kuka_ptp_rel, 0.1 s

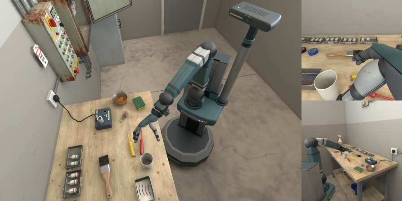R joints 10 -8 124 8 59, 574 -56 1032, 58 42 -70, 59 -81 0, 96, tips 15 -12 123, 21 105 124, 4 106 125. Torso joints 460. Camera 859 210 1813, -51 -39 -77, -56 83 -5

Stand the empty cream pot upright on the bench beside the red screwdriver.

PTP_REL {A1 0.31, A2 -0.62, A3 0.01, A4 0.62, A5 -0.18}
